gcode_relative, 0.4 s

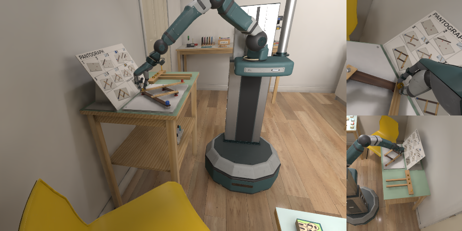R 376 -599 854, 3 -6 -100, 45 -89 6, 0, tips 6 36 125, 24 56 126, 7 44 71. Base. Camera 1284 -164 1174, -85 -25 -46, -25 97 -7

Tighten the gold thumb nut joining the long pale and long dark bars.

M100 (thumb) 3.6 0.8 -1.9
M100 (index) -4.5 1.3 -0.6
